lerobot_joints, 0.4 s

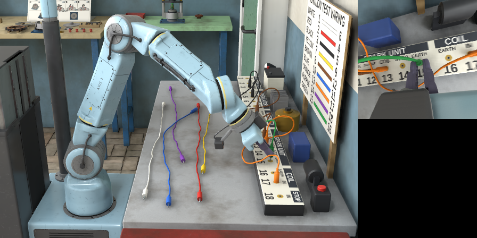R joints -5 17 -39 104 43 42 -77, 582 -194 62, 66 -1 -75, -1 -100 1, 10. Torso joints 276. Base. Camera 412 -1302 597, -5 92 -38, 100 4 -1
{"j1.pos": -5.4, "j2.pos": 16.9, "j3.pos": -39.1, "j4.pos": 103.7, "j5.pos": 43.1, "j6.pos": 42.2, "j7.pos": -77.2, "grip.pos": 14, "t1.pos": 275.9, "forward.pos": 0.0, "left.pos": 0.0, "turn_left.pos": 0.0}

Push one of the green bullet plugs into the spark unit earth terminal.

{"j1.pos": -4.8, "j2.pos": 17.2, "j3.pos": -38.4, "j4.pos": 104.6, "j5.pos": 44.7, "j6.pos": 41.1, "j7.pos": -78.4, "grip.pos": 0, "t1.pos": 275.8, "forward.pos": 0.0, "left.pos": 0.1, "turn_left.pos": 0.0}
